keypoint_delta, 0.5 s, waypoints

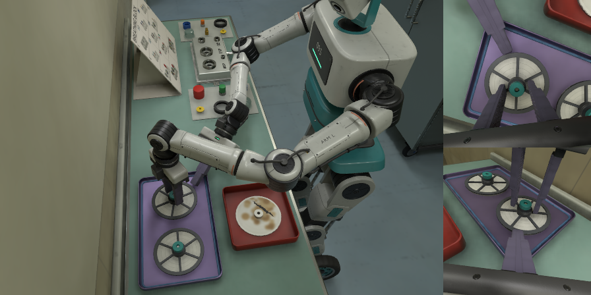R -85 912 670, -51 56 -65, -79 0 61, 0. L -147 895 608, 0 100 0, 61 0 -79, 45. Camera 1813, 0 75 67, 100 0 0

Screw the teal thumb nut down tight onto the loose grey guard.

R500465502532500477469500526 L512460493501500460458498516
